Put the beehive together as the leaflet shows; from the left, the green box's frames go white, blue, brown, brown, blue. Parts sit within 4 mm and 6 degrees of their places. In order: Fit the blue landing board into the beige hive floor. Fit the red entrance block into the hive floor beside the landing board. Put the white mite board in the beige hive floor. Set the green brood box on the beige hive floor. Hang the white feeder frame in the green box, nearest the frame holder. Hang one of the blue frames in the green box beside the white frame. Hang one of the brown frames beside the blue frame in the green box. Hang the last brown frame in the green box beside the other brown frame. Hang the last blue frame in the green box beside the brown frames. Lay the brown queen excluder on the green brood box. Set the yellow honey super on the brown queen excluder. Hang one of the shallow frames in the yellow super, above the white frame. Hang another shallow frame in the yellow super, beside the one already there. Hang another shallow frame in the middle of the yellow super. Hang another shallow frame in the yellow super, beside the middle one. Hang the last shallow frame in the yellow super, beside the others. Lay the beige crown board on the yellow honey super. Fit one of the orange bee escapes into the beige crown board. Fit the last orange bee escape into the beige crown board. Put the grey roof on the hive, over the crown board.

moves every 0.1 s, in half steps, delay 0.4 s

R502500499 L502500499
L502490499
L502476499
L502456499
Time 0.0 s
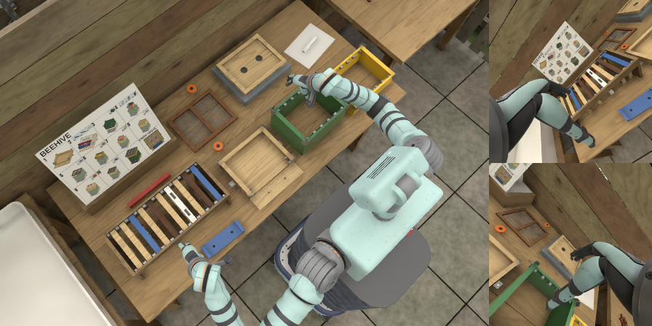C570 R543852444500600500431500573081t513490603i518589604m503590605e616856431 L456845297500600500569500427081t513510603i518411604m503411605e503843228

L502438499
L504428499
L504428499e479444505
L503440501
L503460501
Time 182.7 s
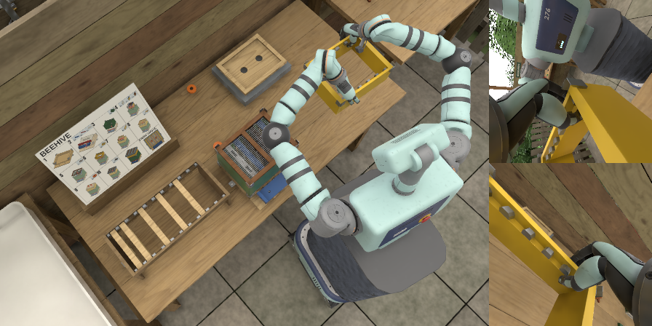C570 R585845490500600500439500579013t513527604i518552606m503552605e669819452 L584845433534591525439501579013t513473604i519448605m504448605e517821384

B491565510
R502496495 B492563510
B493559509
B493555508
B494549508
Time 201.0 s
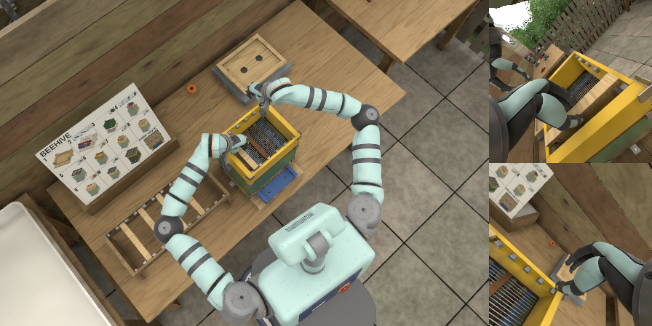C570 R505847434499600500433499574034t512516605i518562605m503563605e592821403 L491863393504600500425503434017t513478604i518448605m504448605e438831315

L501508497
hold
L499504496
L499504496
hold
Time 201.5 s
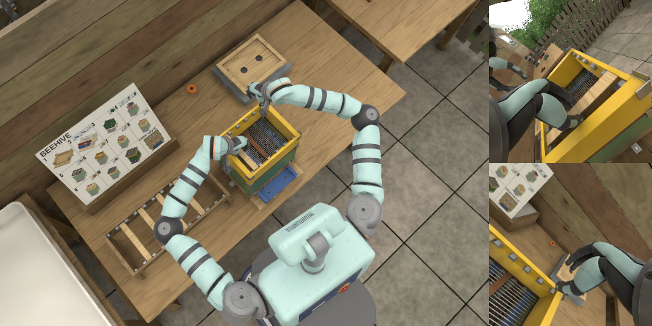C570 R505847434499600500433499574034t512516605i518562605m503563605e592821403 L491866393503600501425503434017t513478604i518448605m504448605e438832315

hold
Lt500492498i499505498m500503499
Lt500501500i500501500m500501500
Li500499500m500499500
Lt500502500i500499500m500499500
Lt500503500i500498500m500498500
Lt500504500i500498499m500498499
Lt500505500m500498499
Lt500506500
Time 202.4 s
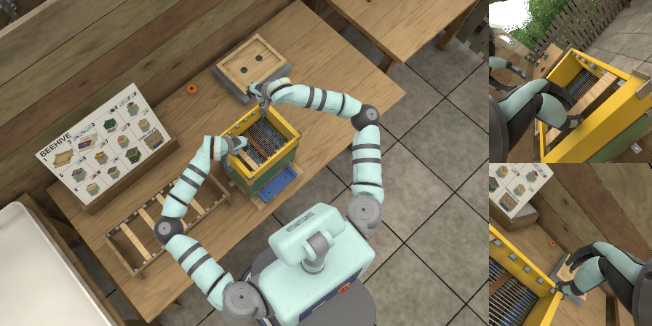C570 R505847434499600500433499574034t512516605i518562605m503563605e592821403 L491866393503600501425503434019t513478604i518446606m504446606e437832315

R499490498 L499492496t500507500
R499474498 L499474496t500507501i500500501
R501454496 L499452496t500506501
R501434496 L501432497t500502501i500498501m500498501
R501424497 L490428489t500497500i500498500m500498500
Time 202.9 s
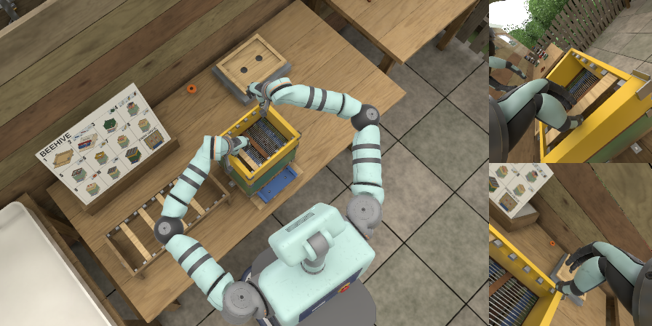C570 R505846434499600500433499574034t512516605i518562605m503563605e592820403 L491865393503600501425503434024t513480603i518444605m504443605e438832315

R501422497 L469434472502500499500t500495500
R499432498 L448462459
R499452496 L431504446
R501472497 L422530438
R501488497 L421536436501500497500
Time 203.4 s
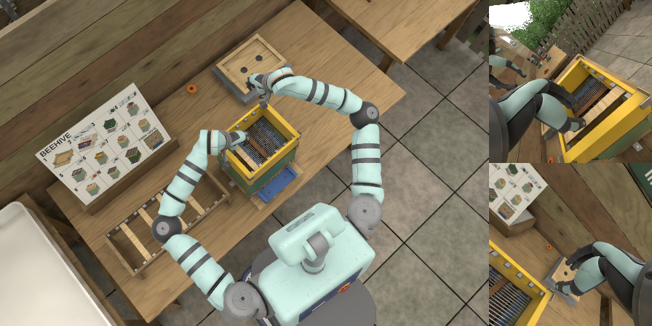C570 R505828434499600500433499574034t512516605i518562605m503563605e589812401 L488849390503600502425503434028t513482604i518442605m504441605e436823312

L422536438
L422538438
L422538438500500500500
L422536438
L421536436500500500500
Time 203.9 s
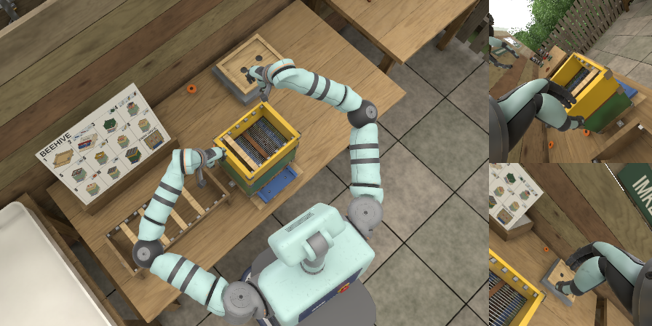C570 R505821434499600500433499574034t512516605i518562605m503563605e587808400 L467854374505600503425506434026t513480604i518442605m504441605e422828292

L422538438
L422536438499500498500
L422536438
L422536440500500500500
L422536440502500499500
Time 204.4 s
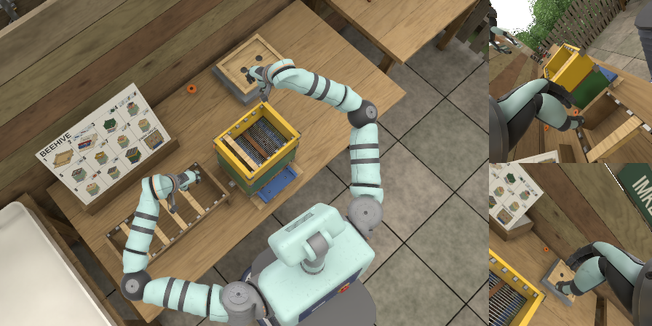C570 R505821434499600500433499574034t512516605i518562605m503563605e587808400 L445864357505600504425507434026t513480604i518442605m504441605e416832270

L422536438
L422536438
L422536440500500500500
L422536440
L425534441500500500500
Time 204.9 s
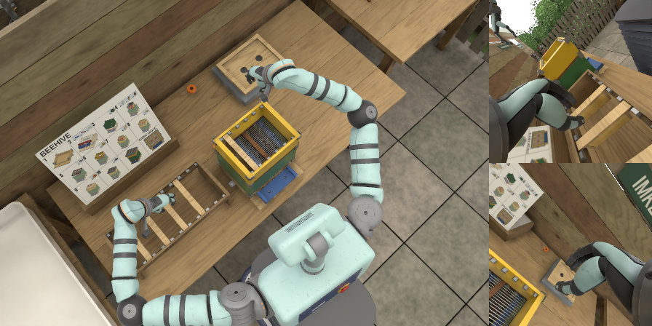C570 R505821434499600500433499574034t512516605i518562605m503563605e587808400 L423874340507600506425509434026t513480604i518442605m504441605e416833253

L427532443
L439528451
L459520468501498502500
L479510482
L490504491
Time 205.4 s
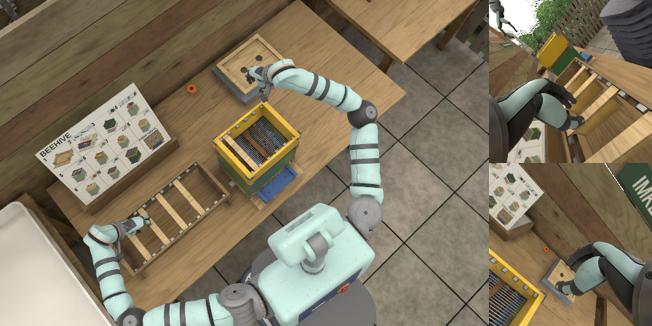C570 R505821434499600500433499574034t512516605i518562605m503563605e587808400 L401884323508599507425511434026t513480604i518442605m504441605e417834247

L496502495
hold
hold
hold
hold
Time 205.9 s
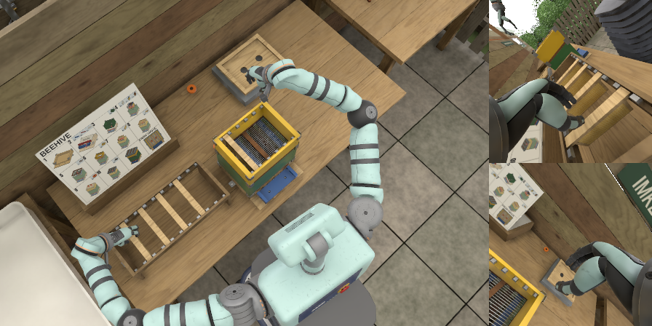C570 R505821434499600500433499574034t512516605i518562605m503563605e587808400 L394887318508599507426510434026t513480604i518442605m504441605e417835247

hold
L504500501
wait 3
L504518499501502497500t500502500i500498500m500499500
L504536499
L503546497
L503548497
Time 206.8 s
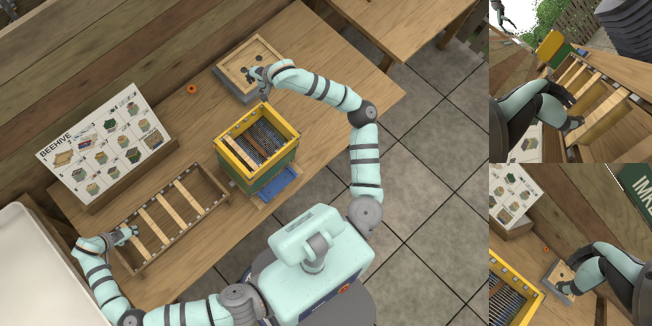C570 R505821434499600500433499574034t512516605i518562605m503563605e587808400 L395887319507599507426510434026t513480604i518442605m504441605e417835247

L504538499
L502526499
L502514499
L502506499
hold
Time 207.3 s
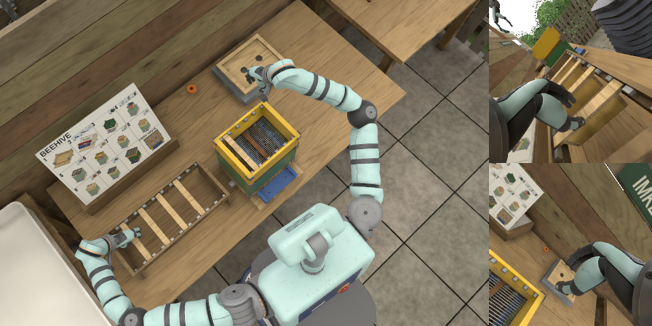C570 R505821434499600500433499574034t512516605i518562605m503563605e587808400 L395898318509599507425511434029t513482604i518440605m504440605e417840248

hold
hold
Lt500495500i500505500m500504500
hold
Lt500495500i500505500m500504500
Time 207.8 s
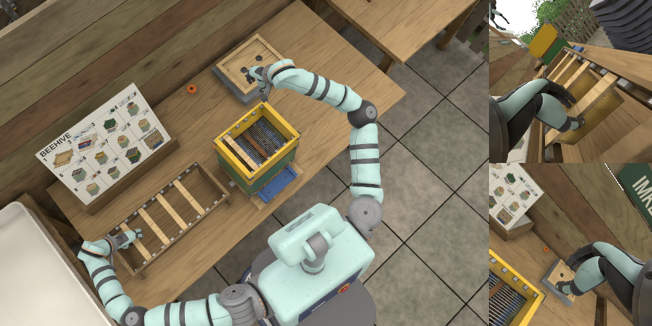C570 R505821434499600500433499574034t512516605i518562605m503563605e587808400 L395901318509599507426511434029t513482604i518440605m504440605e417842249

Lt500501500i500506500m500504500
Li500505500m500504500
Lm500504500
Li499500500m500505500
Lt500499500m500505500
Lt500495499i500504499m500500499
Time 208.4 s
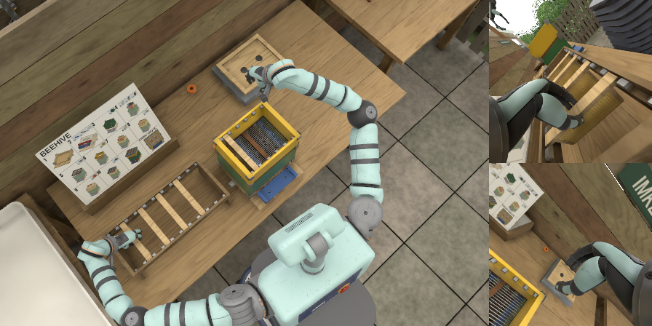C570 R505821434499600500433499574034t512516605i518562605m503563605e587808400 L395900318509599507426511434021t513480605i518447606m504446605e417841249

Lt501489498i500508498m500501499
Lt501483496i500511497m500503498
Lt501483495i499511496m500505498
L502490499t501483496i499512496m500507498
L502472499
L502452499
L501434497t502483495
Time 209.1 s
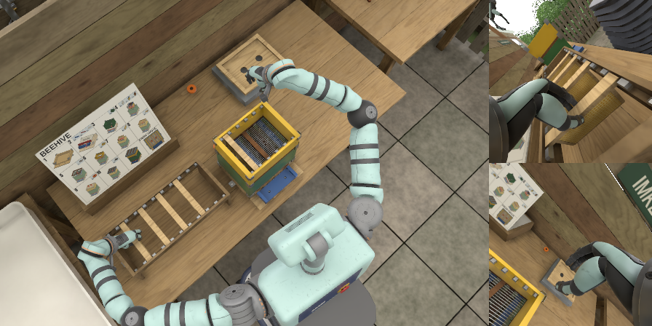C570 R505821434499600500433499574034t512516605i518562605m503563605e587808400 L395900318509599507426511434017t513478604i518449606m503448605e417841249

L504418499
L504406501
L513402506
L527406518
L548422534
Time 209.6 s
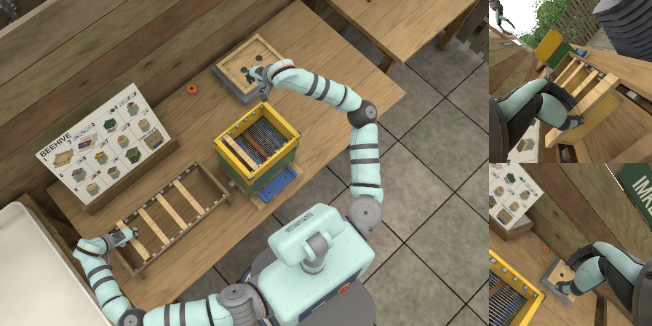C570 R505821434499600500433499574034t512516605i518562605m503563605e587808400 L395886318508599507426511434017t513479605i518450606m503449605e417834246

L565444547
L576458554
L581466557
L582470559
L582472561
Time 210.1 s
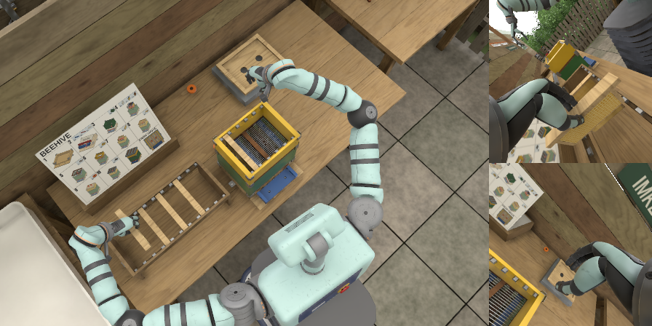C570 R505821434499600500433499574034t512516605i518562605m503563605e587808400 L405863326508599507425511434017t513479605i518450606m503449605e417826247

L582472561
L580470559500500500500
L580470559
L582472559
L582472559
